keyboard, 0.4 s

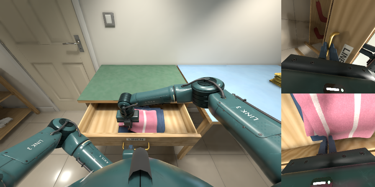R -64 515 303, 0 100 3, 100 0 0, 6. L -53 571 198, -1 63 78, -1 -78 63, 10. Base. Head 0 41. Camera 593, 0 66 75, 100 0 0

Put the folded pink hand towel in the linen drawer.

R> a8 r16 w16 L> x10
